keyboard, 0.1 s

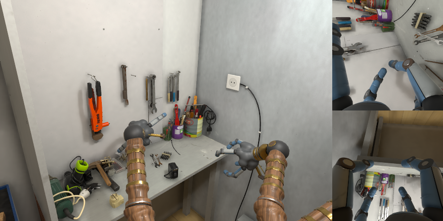R 329 634 947, -46 60 65, -85 -50 -15, 110, tips 0 -65 179, 65 0 179, 0 65 179, -65 0 179. L -113 524 1012, 1 43 90, 64 69 -34, 15, tips 0 17 179, 146 0 157, 0 -17 179, -146 0 157. Camera 694, 1 37 93, 100 -2 0

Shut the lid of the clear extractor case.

L> a5 f5 w7
